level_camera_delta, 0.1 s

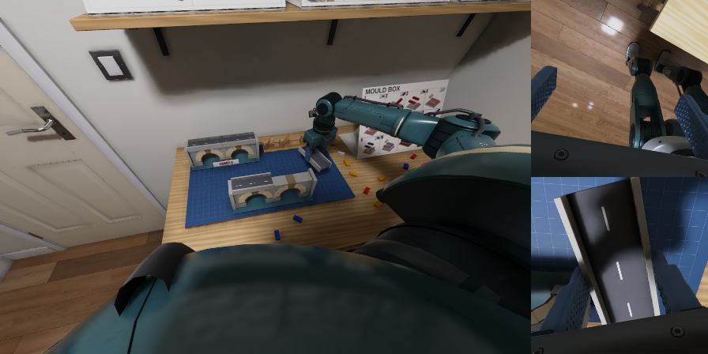R 193 481 513, 0 100 1, 88 0 47, 55. L -390 216 31, 0 100 0, 90 0 44, 110. Base. Head -26 50. Camera 1409, 0 77 64, 100 0 0

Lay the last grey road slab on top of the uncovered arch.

R479461474499469500492 L500500500 B500500500 E500499
